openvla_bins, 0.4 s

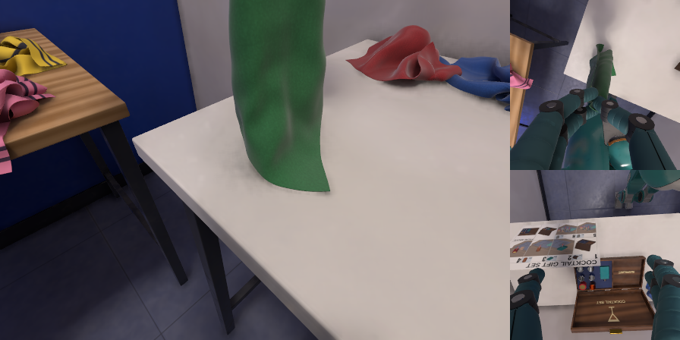R 419 -61 -365, 0 73 68, -69 -49 53, 126, tips 0 -75 146, 12 74 147, -12 74 147. L 10 -295 89, -4 79 62, 92 28 -29, 0, tips 0 5 145, 12 -4 147, -12 -1 147. Base. Head 46 43. Camera 182, 0 -73 -68

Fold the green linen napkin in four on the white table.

128 128 128 128 128 128 255 128 128 128 128 128 128 128 128 128 128 128 128 128 128 128 0 128 128 128 128 128 128 128 128 128 123 157 130 128 128
